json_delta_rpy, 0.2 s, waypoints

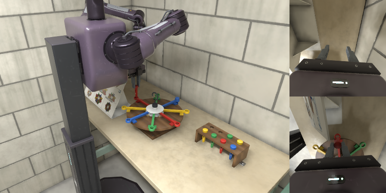R 300 115 202, 0 0 -100, 100 9 0, 24. L 473 340 271, 0 0 -100, 100 0 0, 56. Base. Camera -287 -877 743, 48 74 -47, 83 -55 -1

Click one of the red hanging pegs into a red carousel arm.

{"right": {"position": {"x": -1.2, "y": -0.2, "z": -17.7}, "rotation": {"roll": 0.0, "pitch": 0.0, "yaw": 0.9}, "grip": 0.00}, "left": {"position": {"x": 0.1, "y": 0.0, "z": 0.0}, "rotation": {"roll": 0.0, "pitch": 0.0, "yaw": -0.1}}}
